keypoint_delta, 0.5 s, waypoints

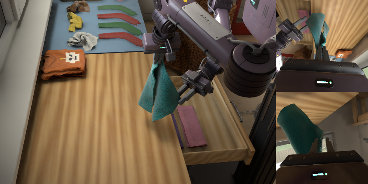R 170 755 850, -72 35 -60, 61 -10 -79, 24. L 80 590 861, -5 93 37, -99 0 -14, 3. Base. Camera 1717, 2 65 76, 100 -3 0

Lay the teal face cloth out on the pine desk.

R500500500514497481485502519 L500500500505500501496500499 B501500500
